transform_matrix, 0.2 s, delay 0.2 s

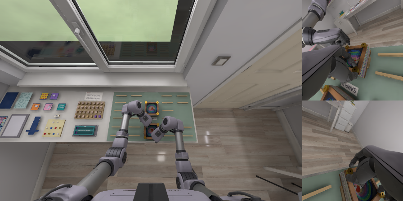R 229 -51 76, -4 3 -100, -72 70 5, 11, tips 15 26 124, 22 62 125, 5 43 74, -11 40 66, -27 38 59. L 338 44 75, -3 -3 -100, 74 68 -4, 7, tips 14 -31 124, 22 -61 125, 5 -45 63, -12 -42 56, -28 -40 51. Base. Head 0 69. Camera 216 0 924, 36 0 -93, 0 -100 0
right matrix: -0.697 -0.716 -0.037 0.229 -0.717 0.697 0.031 -0.051 0.004 0.049 -0.999 0.076; gripper: 0.011; thumb: 0.015 0.026 0.124; index: 0.022 0.062 0.125; middle: 0.005 0.043 0.074; ring: -0.011 0.040 0.066; little: -0.027 0.038 0.059
left matrix: -0.676 0.736 -0.030 0.338 0.737 0.675 -0.033 0.044 -0.004 -0.044 -0.999 0.075; gripper: 0.007; thumb: 0.014 -0.031 0.124; index: 0.022 -0.061 0.125; middle: 0.005 -0.045 0.063; ring: -0.012 -0.042 0.056; little: -0.028 -0.040 0.051
base: 0.000 0.000 0.000
head: 0.002 1.198

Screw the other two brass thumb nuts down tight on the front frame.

right matrix: -0.791 -0.611 -0.028 0.234 -0.612 0.790 0.033 -0.051 0.002 0.043 -0.999 0.075; gripper: 0.000; thumb: 0.020 0.067 0.105; index: 0.019 0.028 0.105; middle: 0.005 0.043 0.069; ring: -0.011 0.040 0.060; little: -0.027 0.038 0.056
left matrix: -0.676 0.736 -0.030 0.338 0.737 0.676 -0.033 0.044 -0.004 -0.044 -0.999 0.075; gripper: 0.000; thumb: 0.016 -0.035 0.123; index: 0.022 -0.058 0.124; middle: 0.005 -0.044 0.066; ring: -0.012 -0.041 0.059; little: -0.028 -0.039 0.054
head: -0.001 1.198
